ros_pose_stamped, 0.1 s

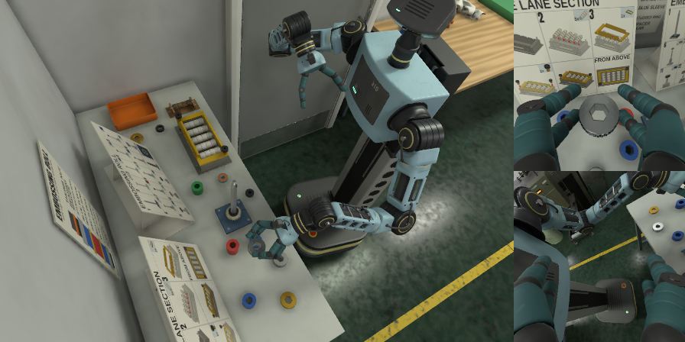R 292 23 1212, -26 73 -64, 91 -3 -41, 112, tips 19 -66 131, 19 66 131, -19 66 131, -19 -66 131. L 578 367 985, 84 5 -54, 6 -100 0, 43, tips 19 30 131, 19 -30 131, -19 -31 131, -19 31 131. Base. Camera 719 673 1893, -19 -52 -83, -97 25 7
right_pose: {position: {x: 0.2924, y: 0.0227, z: 1.2125}, orientation: {x: -0.703, y: -0.569, z: -0.139, w: 0.404}}
right_gripper: {position: 0.1117}
right_thumb: {thumb_x: 0.0186, thumb_y: -0.0658, thumb_z: 0.1312}
right_index: {index_x: 0.0186, index_y: 0.0657, index_z: 0.1312}
right_middle: {middle_x: -0.0186, middle_y: 0.0657, middle_z: 0.1312}
right_ring: {ring_x: -0.0186, ring_y: -0.0657, ring_z: 0.1312}
left_pose: {position: {x: 0.5784, y: 0.3669, z: 0.9853}, orientation: {x: -0.876, y: -0.026, z: -0.481, w: 0.012}}
left_gripper: {position: 0.0428}
left_thumb: {thumb_x: 0.0186, thumb_y: 0.0295, thumb_z: 0.1312}
left_index: {index_x: 0.0186, index_y: -0.0295, index_z: 0.1309}
left_middle: {middle_x: -0.0186, middle_y: -0.0312, middle_z: 0.1308}
left_ring: {ring_x: -0.0186, ring_y: 0.0310, ring_z: 0.1308}
base: {forward: 0.0000, left: 0.0000, turn_left: 0.000}

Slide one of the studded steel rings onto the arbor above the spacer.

right_pose: {position: {x: 0.2921, y: 0.0225, z: 1.2126}, orientation: {x: -0.702, y: -0.569, z: -0.140, w: 0.404}}
left_pose: {position: {x: 0.5807, y: 0.3108, z: 1.0253}, orientation: {x: -0.877, y: 0.020, z: -0.480, w: -0.013}}
left_gripper: {position: 0.0427}
left_thumb: {thumb_x: 0.0186, thumb_y: 0.0292, thumb_z: 0.1312}
left_index: {index_x: 0.0186, index_y: -0.0292, index_z: 0.1309}
left_middle: {middle_x: -0.0186, middle_y: -0.0062, middle_z: 0.1238}
left_ring: {ring_x: -0.0186, ring_y: 0.0060, ring_z: 0.1238}
